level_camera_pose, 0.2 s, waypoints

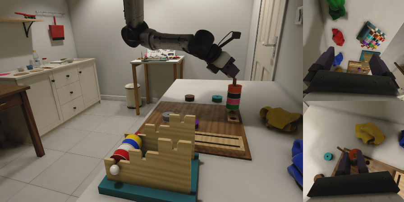R 303 161 714, 75 65 15, 20 0 -98, 20. L 138 -46 4, 0 100 0, -95 0 32, 94. Base. Camera 356, -2 35 94, 100 6 0
R576540428575565515520500402020 L535489251500600500405500532094 B500500500

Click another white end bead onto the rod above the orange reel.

R580540429575564515520500402000
